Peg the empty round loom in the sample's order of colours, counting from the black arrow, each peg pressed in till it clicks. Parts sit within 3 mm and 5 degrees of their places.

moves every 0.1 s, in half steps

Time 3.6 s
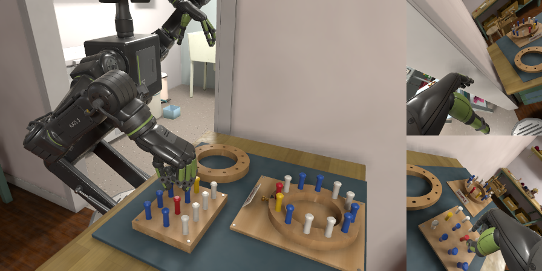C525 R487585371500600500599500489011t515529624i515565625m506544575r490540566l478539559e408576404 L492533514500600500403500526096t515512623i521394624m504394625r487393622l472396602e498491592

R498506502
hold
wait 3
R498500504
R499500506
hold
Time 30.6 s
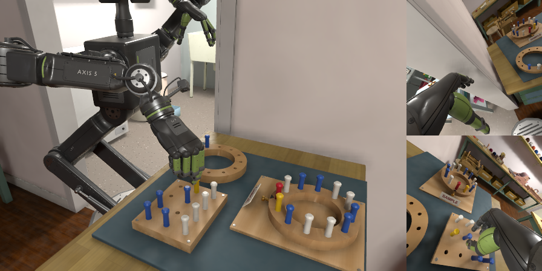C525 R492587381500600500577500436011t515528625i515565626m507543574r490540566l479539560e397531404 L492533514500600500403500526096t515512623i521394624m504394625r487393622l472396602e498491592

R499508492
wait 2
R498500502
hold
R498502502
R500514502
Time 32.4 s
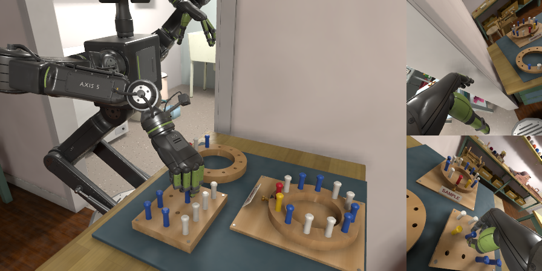C525 R492594380500600500576500436004t515533625i515561626m507543574r490540566l479539560e397534403 L492533514500600500403500526096t515512623i521394624m504394625r487393622l472396602e498491592

Rt500506500i501494500
Rt500503499i500497499
Rt501507497i501493497m500500498r500501498l500500498
R500498502t501509496i502491496m500500497r500500497
R500486502m500500497r500500497l501500497
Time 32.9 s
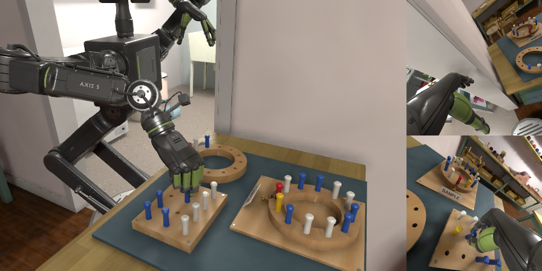C525 R492594380500600500576500436000t515536624i516558625m507543572r490540564l479539558e398534403 L492533514500600500403500526096t515512623i521394624m504394625r487393622l472396602e498491592

R498470504t500510497i501490497m500500497r500500497e498484504
R501446510500498500500m500500497r500500497l501501497e497476506
R505432522m500500497r500500497e499478506
R514436547500496500500e504482503
R523452574500494500500t502509497m500500497r500501497l500500498e514484500
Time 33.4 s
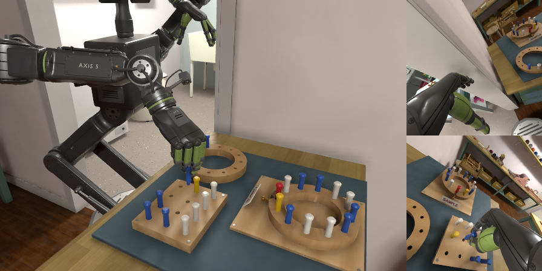C525 R494580385500600500578500437000t515536624i516558626m507544568r490540560l479540555e398529404 L492533514500600500403500526096t515512623i521394624m504394625r487393622l472396602e498491592

R529474593498494498500e524474501
R532492601498494498500e533460506
R533498605500492498500m500500497r500501498l500501498e542448511
R533500607500492498500
R533498607500494498500
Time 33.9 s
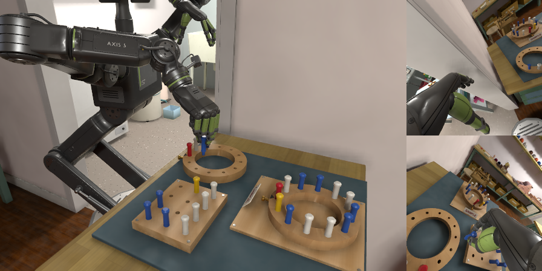C525 R501577409501600499581498442000t515536624i516558626m507544565r490541557l479541552e408517407 L492533514500600501403500526096t515512623i521394624m504394625r487393622l472396602e498491592

R533500607500494498500m500501499r499501499l500501499
R535500607500494498500
R533504605502492498500
R530514595502492500500
R524528580500494500500e571486524
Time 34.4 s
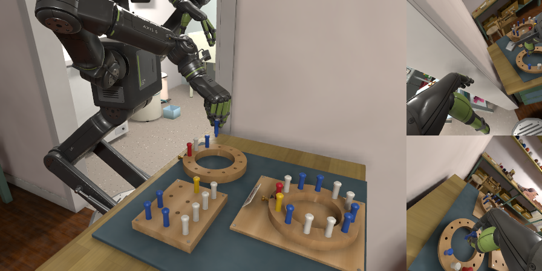C525 R510578437502600499585498447000t515536624i516558626m507545563r490542556l478542551e428502416 L492533514500600501403500526096t515512623i521394624m504394625r487393622l472396602e498491591

R517548554500496498500e563516502
R508562529500496498500e549528492
R503546512
R501522506
R498506502
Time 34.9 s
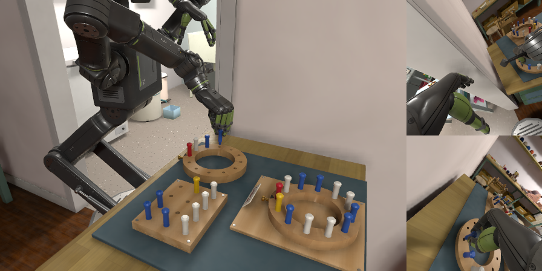C525 R514589447502600498586497450000t515536624i516558626m507545563r490542556l478542551e439505417 L492533514500600500403500526096t515512623i521394624m504394625r487393622l472396602e498491591

hold
hold
hold
R496504502500500498500
R497506504500500496500
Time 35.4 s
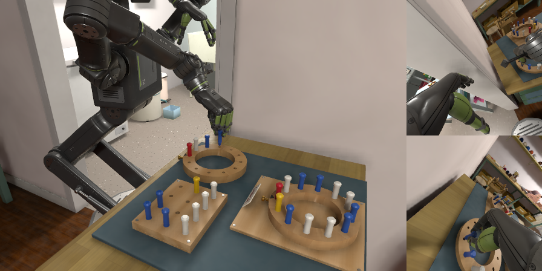C525 R513590447503600498586496450000t515536624i516558626m507545563r490542556l478542551e439506417 L492533514500600500403500526096t515512623i521394624m504394625r487393622l472396602e498491591

R496510502
R498510502
R498510502
R498508502
hold
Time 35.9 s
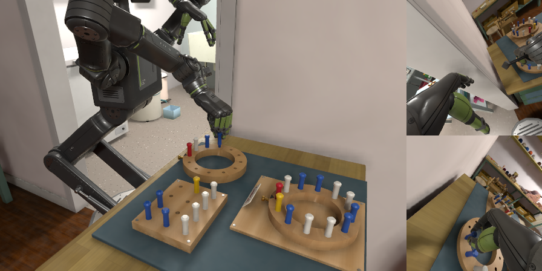C525 R513592447504600498586496450000t515536624i516558626m507545563r490542556l478542551e440507416 L492533514500600500403500526096t515512623i521394624m504394625r487393622l472396602e498491591

R498504502
hold
hold
R496514502t502513496i502486495r500501500
R494524501t502517494i503483493
R494528501i503482493
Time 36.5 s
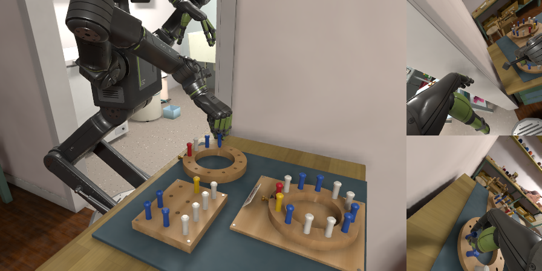C525 R513593447504600498586495450000t515536624i516558625m507545563r490542556l478542551e440508416 L492533514500600500403500526096t515512623i521394624m504394625r487393622l472396602e498491591

R494528501
R494526501t503517494
Rt502517494
R496518500
R496512500
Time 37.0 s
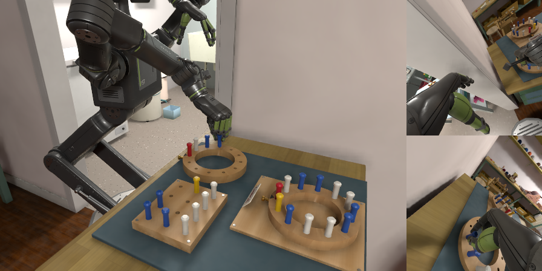C525 R513594447505600498586494450000t515537624i516557625m507545563r490543556l478542551e441508415 L492533514500600500403500526096t515512623i521394624m504394625r487393622l472396602e498491591

R498510500
hold
hold
R496514500t502520493i504480492
R494518501t502524491i504477490
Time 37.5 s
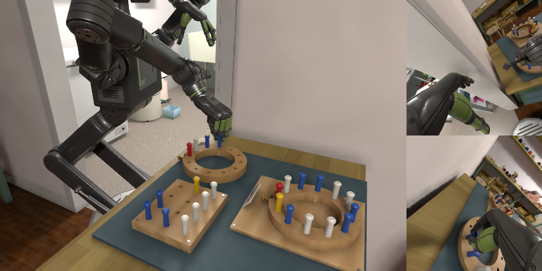C525 R513594447505600498586495450000t515537624i518557625m507545563r490543556l478542551e441508416 L492533514500600500403500526096t515512623i521394624m504394625r487393622l472396602e498491591

R492526501
R492530501t505522491i498476489
R492528499t509521491i500477489
R492526499t508521491
R494516499
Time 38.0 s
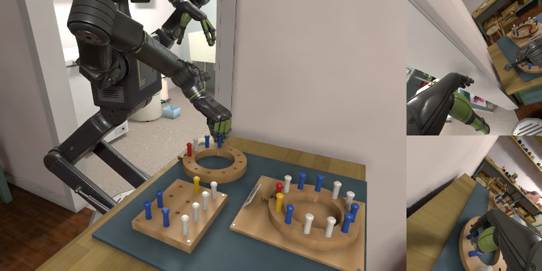C525 R513595448506600498587494450000t509539623i518557625m507545563r490543556l478542551e441509415 L492533514500600500403500526096t515512623i521394624m504394625r487393622l472396602e498491591

R498506500
R498504500
hold
hold
R498504502t506517494i501483493
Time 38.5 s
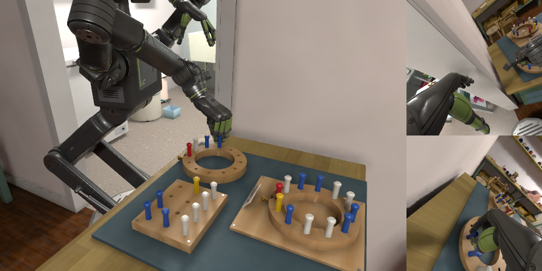C525 R513595447504600498586495450000t509539623i519556625m507545563r490543556l478542551e441508416 L492533514500600500403500526096t515512623i521394624m504394625r487393622l472396602e498491591

R499502506t502506498i500494498e503510494
R499500506t500499500i500501500e501516490
R498496504t500497500i499503500e495514491
R498470502t501495500i500504500e481496496
R498446496t504491501i499507500m500499505r500500503l500498504
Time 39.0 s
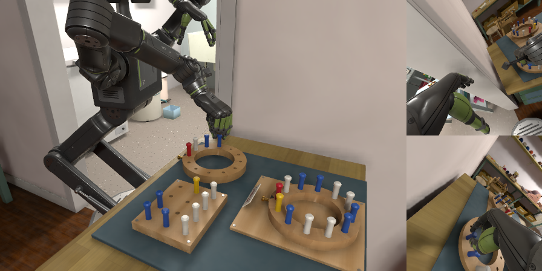C525 R513591448504600498586496450004t510534623i519562626m507545563r490543556l478542551e440510414 L492533514500600500403500526096t515512623i521394624m504394625r487393622l472396602e498491591

R497444472500506500500t505492501i498507500m500498507r500499504l500499503
R494462446500512502500t504496501i497504500m500499507r500498507l501498506
R491482425500514502500i497500500m499500506r500499504l501500503
R488494415500512502500t501500500r500501503l500500503
R487500411500512502500r500500502l500500502
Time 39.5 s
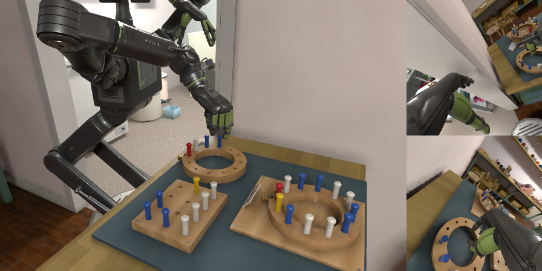C525 R511583430502600499581497442011t514528624i515566626m506543573r490542563l478540557e427512410 L492533514500600500403500526096t515512623i521394624m504394625r487393622l472396602e498491591

R487502411500514502500m500500501r500500502
R489502411500514502500
R489502411500514500500r500499501l501500501
R489502411500514500500r500499501
R489500411500512502500e474534487
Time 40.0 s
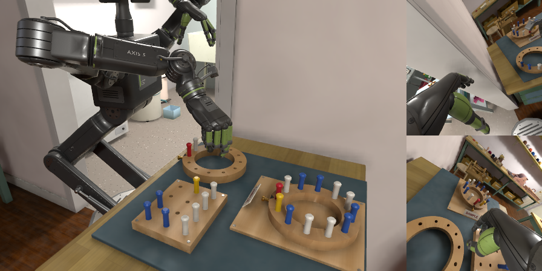C525 R509584407502600500574499432011t514528624i515566626m506543573r490541565l479540559e417520405 L492533514500600500403500526096t515512623i521394624m504394625r487393622l472396602e498491592

R489504411500512502500
R487508413500514502500r500500501
R489512427498514500500
R491516445498512500500
R496514470500508500500
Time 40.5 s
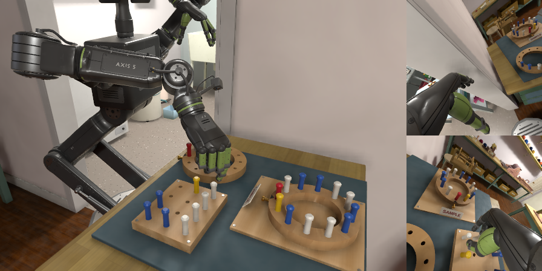C525 R507586385500600500565500424011t514528624i515566626m506543573r490540566l479540559e414526403 L492533514500600500403500526096t515512623i521394624m504394625r487393622l472396602e498491592

R499508492
hold
R498500502498500500500
R498500502
hold
R498502502
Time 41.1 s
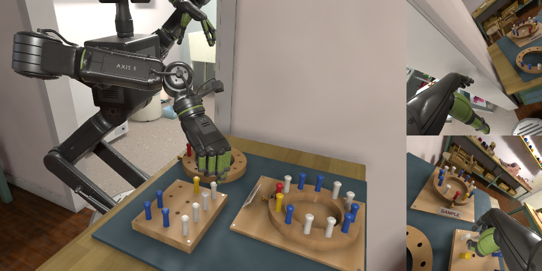C525 R507587385500600500564500423011t514528624i515566626m506543573r490540566l479540559e414526403 L492533514500600500403500526096t515512623i521394624m504394625r487393622l472396602e498491592

R500514502
R500526502
R500530502
R500526502
R498516502
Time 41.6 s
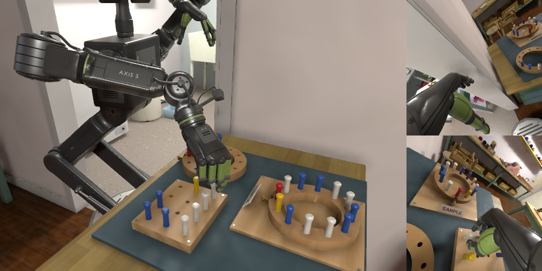C525 R507593384500600500564500423011t514528624i515566626m506543573r490540566l479540559e416527402 L492533514500600500403500526096t515512623i521394624m504394625r487393622l472396602e498491592

hold
hold
hold
R500502502t501504500i501493500
R500504502
Rt501504500i501493499
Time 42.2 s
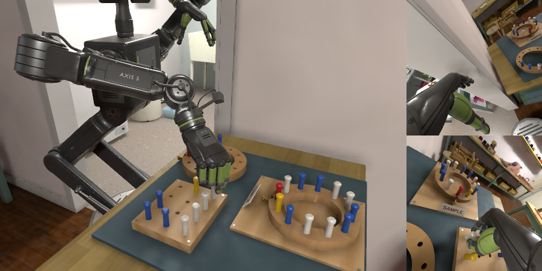C525 R507594384500600500564500423006t515531624i516561626m506543574r490540566l479540559e416528402 L492533514500600500403500526096t515512623i521394624m504394625r487393622l472396602e498491592

Rt500504500i501493499
hold
Rt499500500i500499500
Rt500504498i500496498m500500499r500500499l500500499
R498496502t501508497i501493497m500500497r500500497l500500497
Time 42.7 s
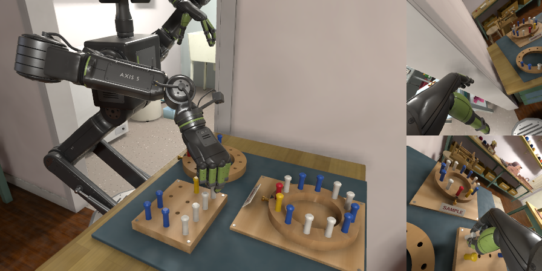C525 R507594384500600500564500423003t515532624i516557626m506543574r490540566l479540559e416528402 L492533514500600500403500526096t515512623i521394624m504394625r487393622l472396602e498491592

R498484502
R498470504i501493498m500500497r500500497
R501448512500502500500m500500497r500500497l501501498
R505432522m500500497l501501498
R512436549498504500500m500500497r500500497l500501498
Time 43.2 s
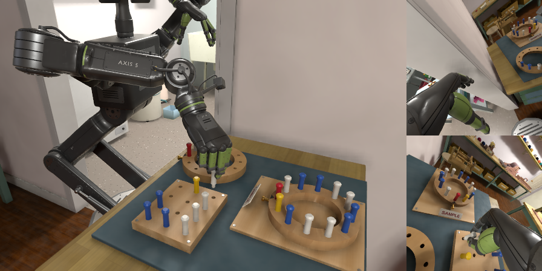C525 R507584386500600500563500423001t515534623i516556625m506544569r490540561l479540555e415524404 L492533514500600500403500526096t515512623i521394624m504394625r487393622l472396602e498491592

R517452574498506500500
R520474586498508498500m500500497r500501497l500500498
R520492586500506498500
R520502586500506500500i501492497m500500497r500501498l500501498
R520500586500506500500
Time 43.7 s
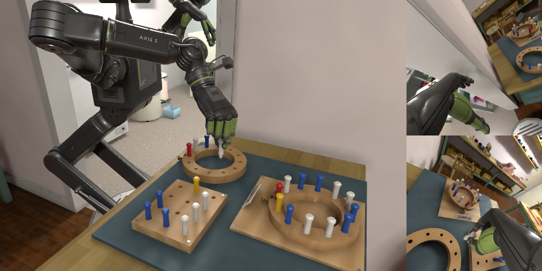C525 R513577408501600499559499419001t515534623i516556625m506544565r490541558l478541552e425512409 L492533514500600501403500526096t515512623i521394624m504394625r487393622l472396602e498491592

R520500586500506500500m500501498r499501498l500501498
R520500586500508498500
R520500586498508498500e558474533
R518502586498506500500e561496521
R520514584500506500500e566518510
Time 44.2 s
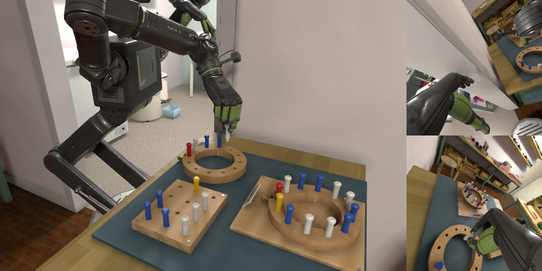C525 R518577431501600497553497415002t515534624i516556625m506545563r490542556l478542551e440504418 L492533514500600500403500526096t515512623i521394624m504394625r487393622l472396602e498491591

R520528578500506498500e569532508
R513550555500504498500e559532509
R506562532500504500500e545526507
R502546514500502500500
R500522504
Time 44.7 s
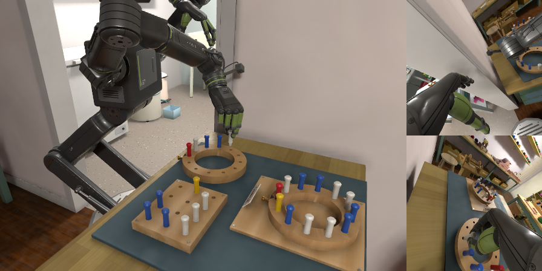C525 R521589443501600497550497413002t515534624i516556625m506545563r490542556l478542551e455511420 L492533514500600500403500526096t515512623i521394624m504394625r487393622l472396602e498491591

hold
hold
R498500502
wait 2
R500502498
R500504496
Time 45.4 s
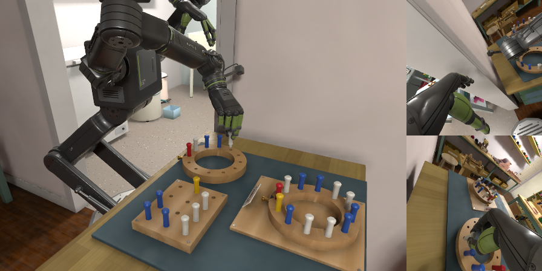C525 R521590443501600497550497413002t515534624i516556625m506545563r490542556l478542551e455512420 L492533514500600500403500526096t515512623i521394624m504394625r487393622l472396602e498491591

R500504496
R500504500
R498508502
R498510504
R498510502
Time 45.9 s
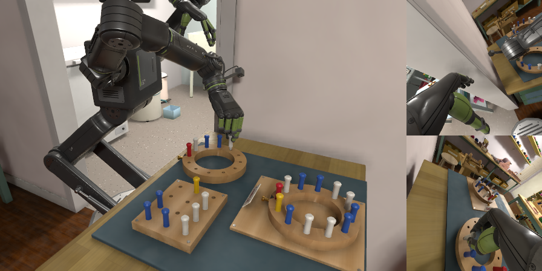C525 R521591442501600497550497413002t515534624i516556625m506545563r490542556l478542551e455512420 L492533514500600500403500526096t515512623i521394624m504394625r487393622l472396602e498491591

R500506502
R498504502
R498504502
hold
hold
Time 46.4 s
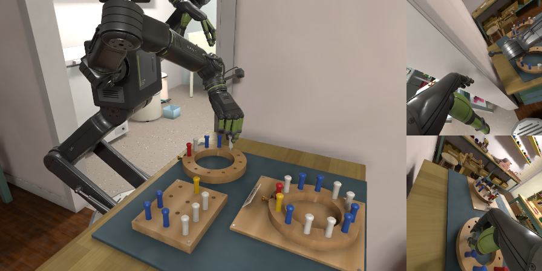C525 R522592442501600497550497413001t515534623i516556625m506545563r490542556l478542551e455513420 L492533514500600500403500526096t515512623i521394624m504394625r487393622l472396602e498491591

R496516502t502513496i502488495m500500501r500501501l500499501
R494528503t503521493i504480491
R493534505t503522492i504479490r500501500
R490536503m500500499l501501500
R492534501t502522492
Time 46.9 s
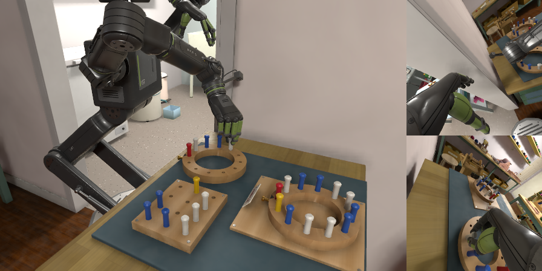C525 R521595442503600497550496413000t515535623i517555624m506545564r490543556l478541551e456514420 L492533514500600500403500526096t515512623i521394624m504394625r487393622l472396602e498491591

R494526501
R496514502
R498504500
R498504500
hold
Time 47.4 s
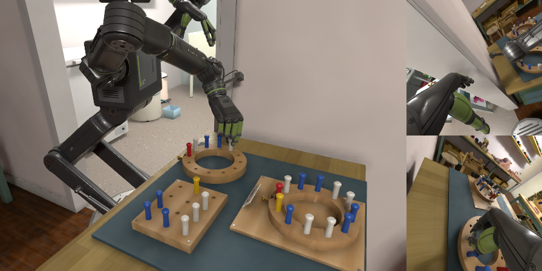C525 R521595442502600497550497413000t515535623i517556625m507545563r490543556l478542551e456513420 L492533514500600500403500526096t515512623i521394624m504394625r487393622l472396602e498491591

hold
R498504504t501511497i501489496
R501502506t500499500i500499500
Rt500498500i500502500
R498496504t500496500i500504500
R498470502t501496500
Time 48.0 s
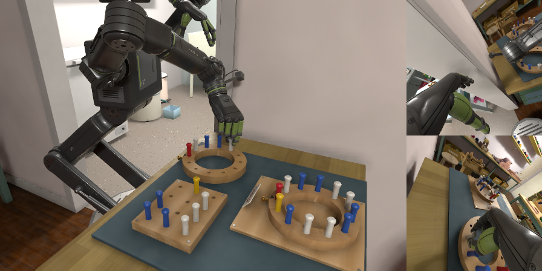C525 R522594442501600497550497413004t514533624i516559625m507545563r490543556l478542551e457513420 L492533514500600500403500526096t515512623i521394624m504394625r487393622l472396602e498491591

R498446498500498500500
R491446475500492500500t500499500
R482462448500484500500t500499500i500503500m500499504r500498503l500498502
R474482421502480502500i499504500r500499503l500499503e413530444
R469494407502480502500m500498505r500497504l501498505e404546441
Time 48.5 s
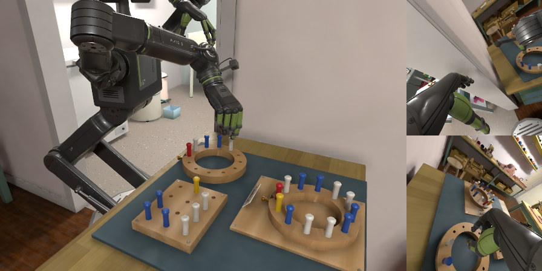C525 R518584429501600498560498420009t515529624i516564625m507544566r490542559l478541554e442513413 L492533514500600500403500526096t515512623i521394624m504394625r487393622l472396602e498491591

R468500403500482500500t500499501m500500506r500499505l500499504e405554449
R468502403500480500500r500499505l500500503
R468502403500480502500i500501500m500501504r500500504l500500502
R468500401500480502500
R470502403500480500500m500500502r500500502l501500501
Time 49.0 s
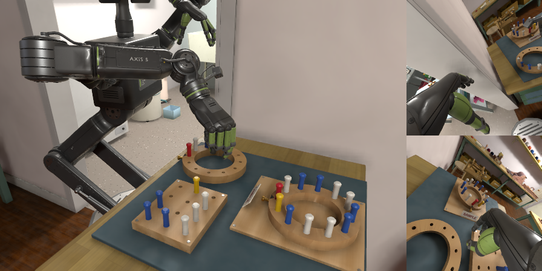C525 R511583405500600499572499431011t515528624i515565625m507544573r490540565l478540558e418528402 L492533514500600500403500526096t515512623i521394624m504394625r487393622l472396602e498491592

R470502403500480500500r500500501l501500501
R468506403500480502500
R468508405500480502500l500499501
R475514422498480500500
R481516444498480500500
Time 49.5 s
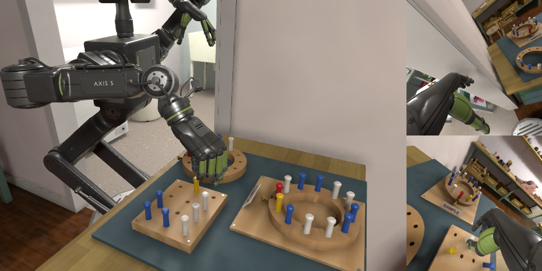C525 R503586378500600500585500447011t515528625i515566625m507543574r490540566l478539559e406541400 L492533514500600500403500526096t515512623i521394624m504394625r487393622l472396602e498491592

R488512471
R495508491500496500500
hold
hold
hold
R500514502
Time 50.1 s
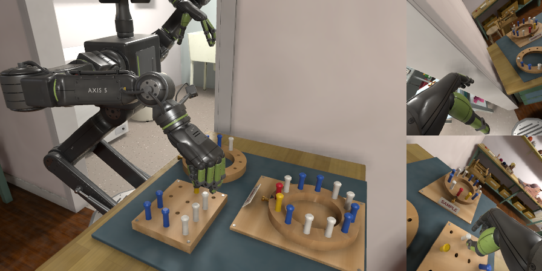C525 R502587375500600500586500450011t515528625i515566625m507543574r490540566l478539559e406543400 L492533514500600500403500526096t515512623i521394624m504394625r487393622l472396602e498491592

R500526502
R498530502
R498526502
R498516502
hold
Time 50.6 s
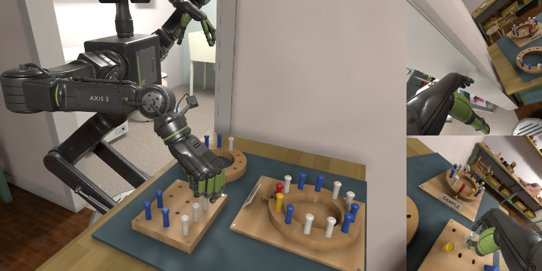C525 R502593375500600500586500450011t515528625i515566625m507543574r490540566l478539559e406544400 L492533514500600500403500526096t515512623i521394624m504394625r487393622l472396602e498491592

hold
R498502504t500506500i500496500
R498504504
R498504502t500505500i500496500
Rt500505500i500496500
Rt500505500i500496500
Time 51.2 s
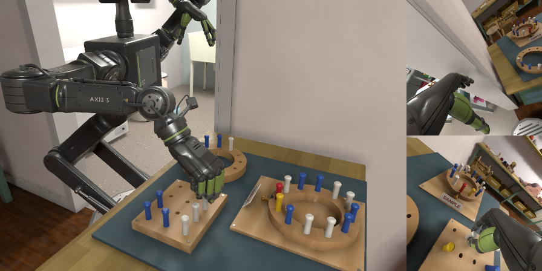C525 R502594375500600500586500450002t515535625i515561625m507543574r490540566l478539559e405544400 L492533514500600500403500526096t515512623i521394624m504394625r487393622l472396602e498491592

Rt500505500i500496500
Rt500503499i500497499
R498496502t501507497i501493497m500500498r500500497l501501498
R498486502t501508497i501492497m500500497
R500470504t501509497i501491497m500500497r500500497l501501497
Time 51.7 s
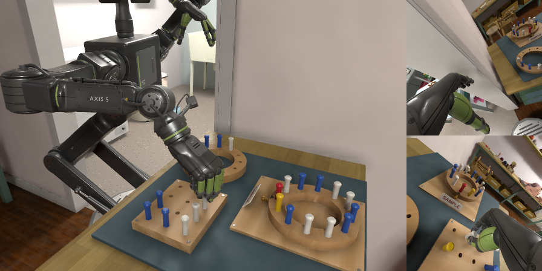C525 R502593375500600500586500450000t515537624i516560625m507544572r490540564l479540558e405544400 L492533514500600500403500526096t515512623i521394624m504394625r487393622l472396602e498491592

R503446510m500500497r500500497
R507432521m500500497r500500497l500500498
R518436546498498500500m500500497r500500497l500500498
R528452569e520468502
R536474584500498498500m500500497r500501497l500501498
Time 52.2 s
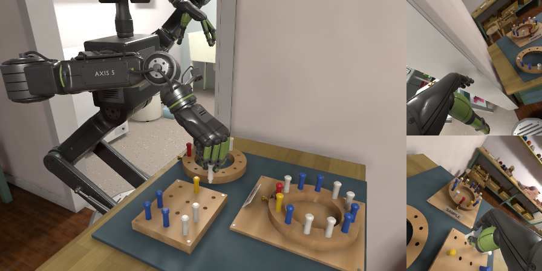C525 R506578384500600499587500450000t515537624i516559625m507544568r490540560l479540554e408538401 L492533514500600500403500526096t515512623i521394624m504394625r487393622l472396602e498491592

R537494590500498498500
R537500590m500500497r500501498l500501498
R537500590
R537500590500498498500m500501498r500501498l500501498
R537500590
